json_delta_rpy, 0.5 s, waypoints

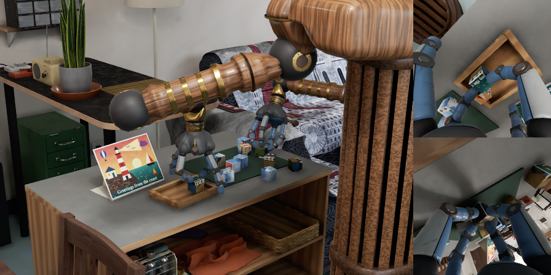R 687 -74 46, -36 53 -77, -43 64 64, 23, tips 0 -23 176, 27 0 178, 0 20 175, -28 0 178. L 470 338 62, 0 0 -100, -31 95 0, 33, tips 0 25 163, 115 0 177, 0 -27 163, -116 0 177. Base. Camera -1192 1175 857, 84 -44 -33, -47 -88 0

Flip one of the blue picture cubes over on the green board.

{"right": {"position": {"x": -0.1, "y": 0.0, "z": -0.1}, "grip": 0.09, "thumb": {"thumb_x": 0.0, "thumb_y": 1.1, "thumb_z": -0.3}, "index": {"index_x": -12.2, "index_y": 0.8, "index_z": -5.8}, "middle": {"middle_x": 0.0, "middle_y": -3.6, "middle_z": -1.3}, "ring": {"ring_x": 11.2, "ring_y": 0.1, "ring_z": -4.7}}, "left": {"position": {"x": -1.7, "y": -0.3, "z": -16.0}, "rotation": {"roll": 0.0, "pitch": -0.1, "yaw": 0.0}, "grip": 0.09, "thumb": {"thumb_x": 0.0, "thumb_y": -5.9, "thumb_z": -4.2}, "index": {"index_x": 0.7, "index_y": 0.0, "index_z": 0.2}, "middle": {"middle_x": 0.0, "middle_y": 10.0, "middle_z": -6.0}, "ring": {"ring_x": -0.1, "ring_y": 0.0, "ring_z": -0.1}}, "base": {"forward": 0.0, "left": -0.1, "turn_left": 0.0}}
